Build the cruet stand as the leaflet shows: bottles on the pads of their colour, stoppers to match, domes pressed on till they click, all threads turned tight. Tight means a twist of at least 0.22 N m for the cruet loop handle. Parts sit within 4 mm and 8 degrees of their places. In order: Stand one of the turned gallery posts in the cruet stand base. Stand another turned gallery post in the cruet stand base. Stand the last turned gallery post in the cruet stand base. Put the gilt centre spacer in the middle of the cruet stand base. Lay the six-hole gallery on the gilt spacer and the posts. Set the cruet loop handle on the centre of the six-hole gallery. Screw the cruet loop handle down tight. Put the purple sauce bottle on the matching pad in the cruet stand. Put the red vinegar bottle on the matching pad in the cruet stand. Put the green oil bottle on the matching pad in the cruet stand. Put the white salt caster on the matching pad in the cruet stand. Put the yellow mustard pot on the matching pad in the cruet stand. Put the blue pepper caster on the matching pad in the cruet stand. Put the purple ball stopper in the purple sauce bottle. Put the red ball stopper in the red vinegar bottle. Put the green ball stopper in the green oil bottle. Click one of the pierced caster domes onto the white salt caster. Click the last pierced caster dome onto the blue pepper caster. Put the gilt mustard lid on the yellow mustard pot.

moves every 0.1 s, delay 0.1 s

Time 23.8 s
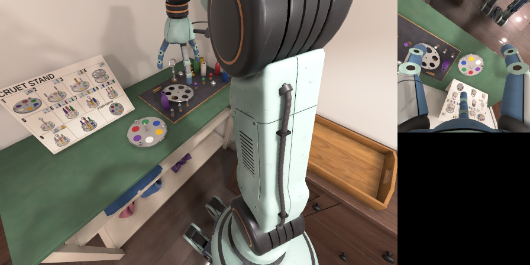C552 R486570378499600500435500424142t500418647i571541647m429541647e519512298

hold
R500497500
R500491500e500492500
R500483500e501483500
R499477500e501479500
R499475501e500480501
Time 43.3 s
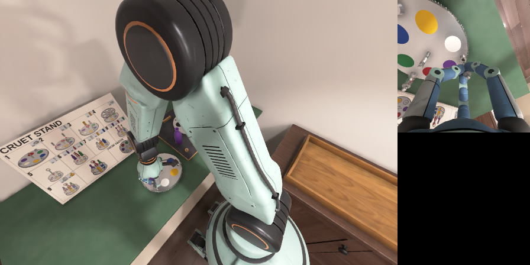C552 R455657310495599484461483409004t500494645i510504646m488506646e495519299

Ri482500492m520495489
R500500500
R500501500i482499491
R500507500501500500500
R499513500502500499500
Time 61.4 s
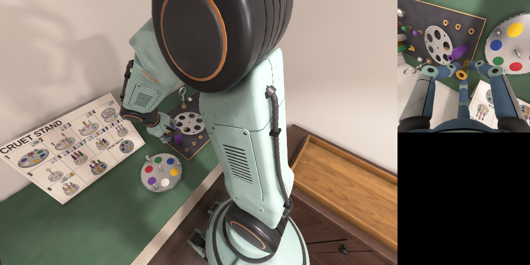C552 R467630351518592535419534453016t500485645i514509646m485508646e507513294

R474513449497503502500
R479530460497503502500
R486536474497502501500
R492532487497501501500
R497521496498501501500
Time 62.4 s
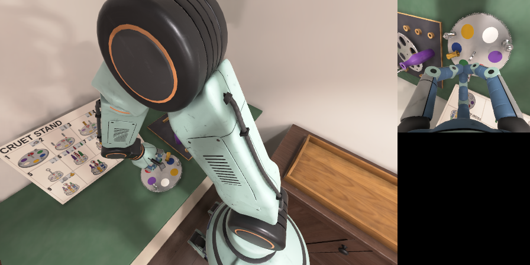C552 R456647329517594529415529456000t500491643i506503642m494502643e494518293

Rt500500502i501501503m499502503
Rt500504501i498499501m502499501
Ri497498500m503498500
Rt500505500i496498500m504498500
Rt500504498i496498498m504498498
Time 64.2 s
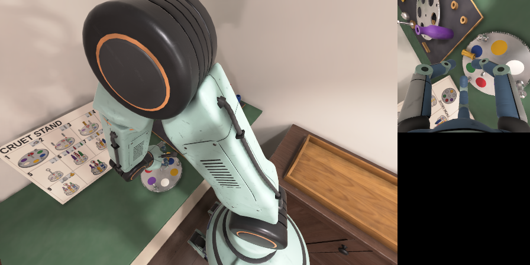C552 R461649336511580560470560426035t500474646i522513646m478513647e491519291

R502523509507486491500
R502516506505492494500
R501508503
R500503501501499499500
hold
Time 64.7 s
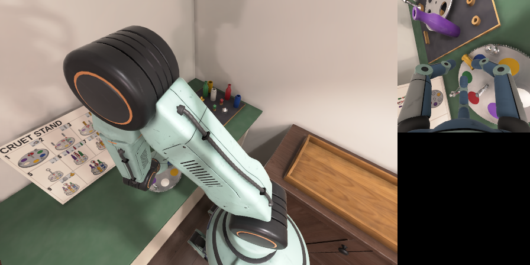C552 R462657340508572569492569428035t500474646i522513646m478513647e479528295

hold
R501509504500499501500
R502517507
R502519508
R501516507
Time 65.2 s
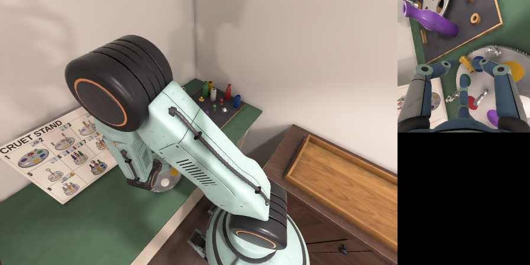C552 R462662342507572569493569428035t500474646i522513646m478513647e476531297

R501515505
R501512504
R501507503
hold
Ri501503501m499503501
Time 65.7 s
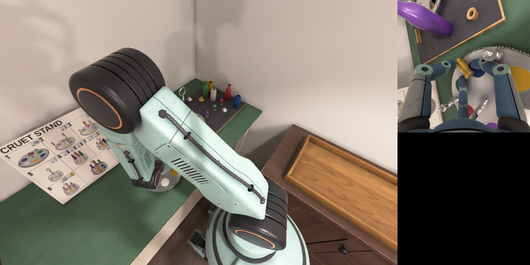C552 R463668344507572569492569428033t500474646i522510645m478510646e472537300

Ri501504502m499504502
Rt500505500i497501501m503501501
hold
Rt500505500i497500501m504500501
Rt500505500i496500501m504500501
Rt500505500m504500501
Rt500505500i496500500m505500500
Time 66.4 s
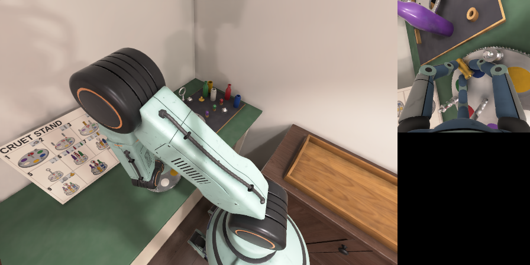C552 R463668345507572569492569428025t500480646i519509646m481508646e472537300

Rt500499500i495500500m505500500
Ri495499500m501502500
Rt500505498i497500499m505500498
Rt500510497i493498497m509497496
Rt500510497i492497496m511497496
Rt500509496i491496495m511495495
Rt500509496i490495495m512495495
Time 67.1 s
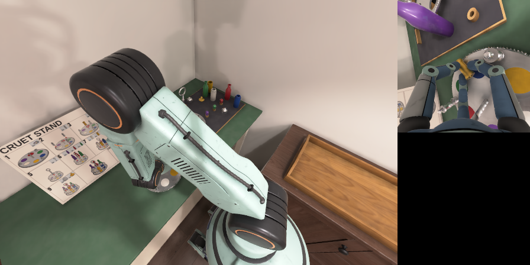C552 R463668345507572569492570429018t500484646i515507646m484507646e472537300

Ri489495495m513494494
Rt500510495i488494494m514494493
Rt500511495i487494493m515493492
R500501500t500512495i486493493
R500498499t500512494i485493491m516492491
R500495498t500513494i484492491m517491491
R500491497t500512494i482492490m519491490
R500488496i482492490m520491489
R500486497t500508496i481492489
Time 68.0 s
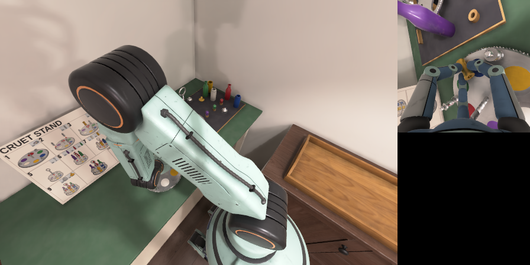C552 R463666344507572569493570429014t500489644i515506645m484506646e474535299

R499485497m520492489
R499489498
R500495499m520493489
R500498500
Ri480493489
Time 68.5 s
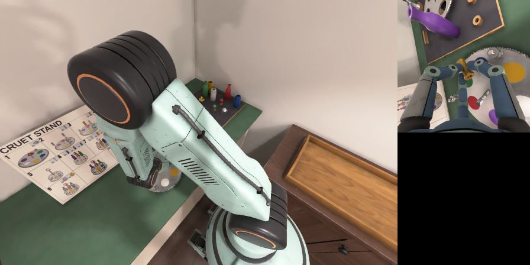C552 R462660343507572569492569428013t500489644i515506645m485506646e478530297

hold
hold
R500486501493500502500t500507497m521493489
R501472501486501503500i479494489
R503468500482502504500m521494488
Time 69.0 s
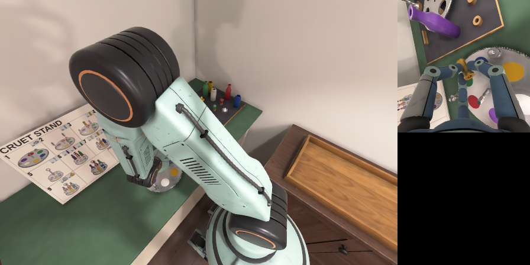C552 R463657343506575566492566426013t500489644i515507645m485506646e482527297

R501472499481502505500
R499473499480502505500
R498480497479502505500
R497490494479502505500
R496496493478503505500m521495489
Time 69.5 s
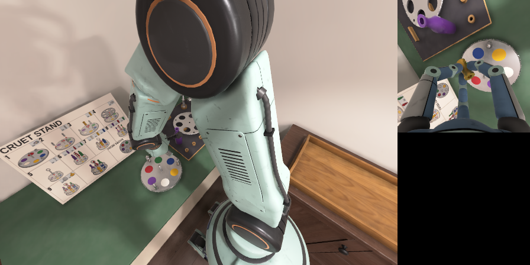C552 R462643341500593536484535408013t500489645i515507645m485506646e505513293

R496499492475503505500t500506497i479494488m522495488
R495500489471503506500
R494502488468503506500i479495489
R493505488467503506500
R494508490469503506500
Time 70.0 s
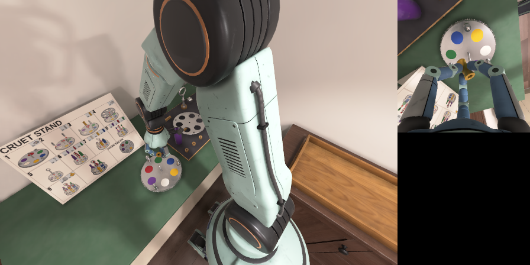C552 R459642335491599488478486403013t500489645i515507646m485507646e505516301

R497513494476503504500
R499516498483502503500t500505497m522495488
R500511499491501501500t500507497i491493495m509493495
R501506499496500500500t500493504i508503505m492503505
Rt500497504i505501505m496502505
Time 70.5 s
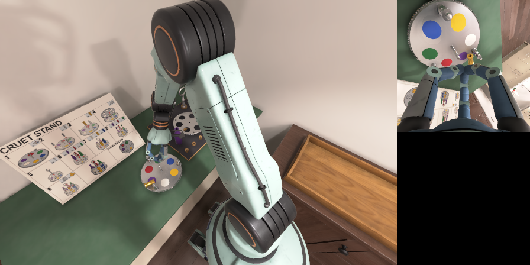C552 R457648331484587453476450417000t500493643i506505642m494504641e499526316

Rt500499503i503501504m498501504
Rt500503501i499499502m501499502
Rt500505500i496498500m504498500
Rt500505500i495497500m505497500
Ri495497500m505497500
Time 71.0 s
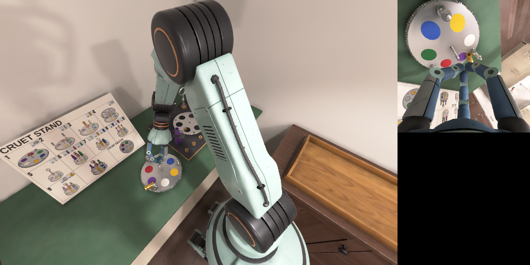C552 R458648331484586452476449417003t500492647i509505647m491505647e499526317

Rt500502499i498499499m502498499
Rt500506497i494496496m506496496
Ri494496496m506496496
hold
Rm506496497
R499498499502501498500t500504498i495497497m505497497
R497491496505503493500t500497499i501501498m498500498
R494488491510506486500t500487500i510505500m490505500
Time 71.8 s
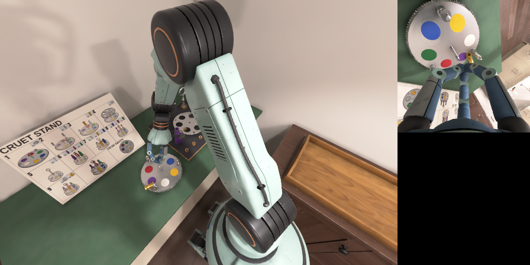C552 R457648331485587453475450417000t500494647i507504647m493504647e499526316

R490492485516509480500t500485499i513508500m486507500
R485498480520511477500t500486500i512507501
R482504476523512476500m493504500
R480507475525513477500
R480509475526513480500
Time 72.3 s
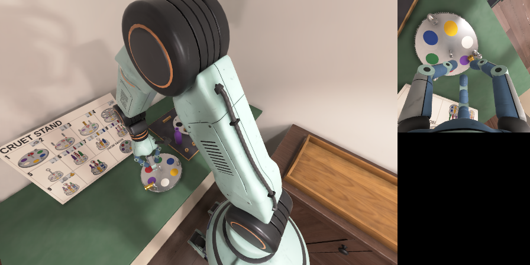C552 R452646322513597482449491414030t500477646i520512647m480511647e493521302

R481511475526513481500
R482512477527512482500
R484513479527511484500
R487515481526510486500
R492516486523508489500
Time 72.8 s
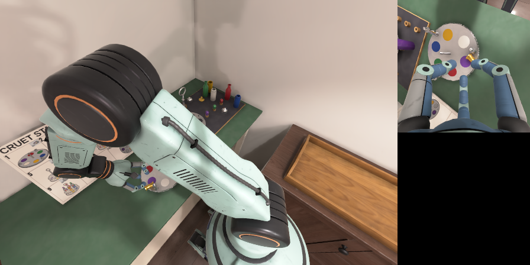C552 R443651310547585522439550439033t500476647i521512647m479512647e471534289

R498517492518506492500
R501514498512504495500
R502508500506502497500
R501503500
hold
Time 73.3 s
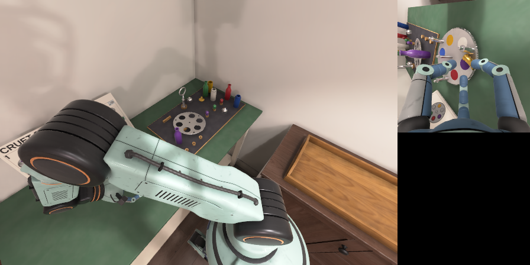C552 R442658307561568540443573463033t500476647i521512647m479512647e458548283

R500501500
hold
hold
R504507501
R507515502501500500500
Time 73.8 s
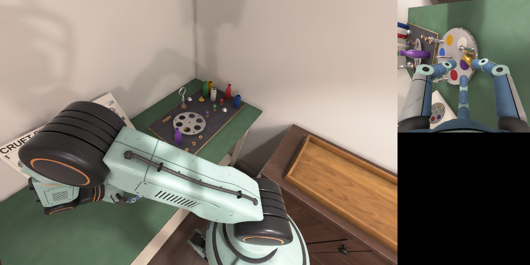C552 R442658307561568539443573463033t500476647i521512647m479512647e458548283

R507517503
R507515503
R506514503
R504511502
R502506501
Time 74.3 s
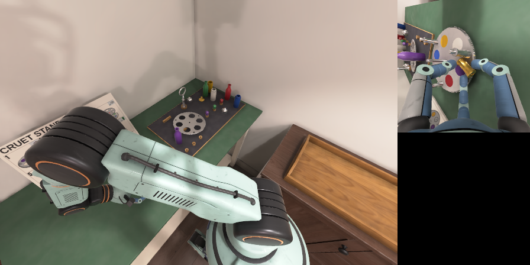C552 R446666308562568540443573463033t500476647i521512647m479512647e456552284

hold
Rm499503501
Rm499504501
Rt500503500i494496500m501502501
Ri495497501m506499501
Rt500503500i495497501m507500501
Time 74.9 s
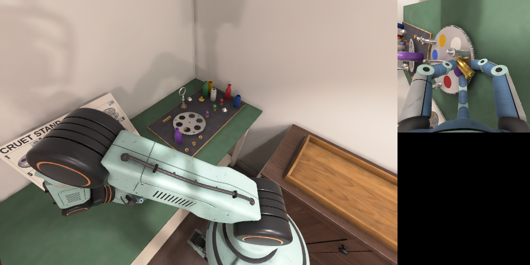C552 R446668309561568540443573463029t500477647i519511647m480509646e456553284

Ri495497500
R501501500i495497500m504501500
Ri495497500m504501500
Ri494498500
Ri492498499
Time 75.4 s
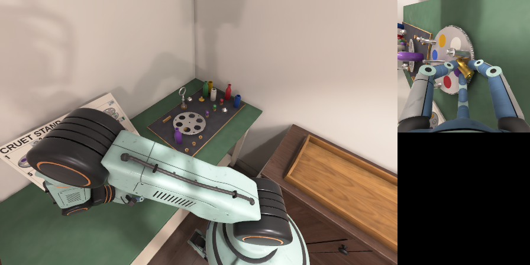C552 R446668309561568540443573463022t500479647i516508650m483507647e456553284

Ri493498499
Rm505502499
Rm506502499
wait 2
R500498500
R499495500i493498498
R497490499m506500499
R497488498m506498499
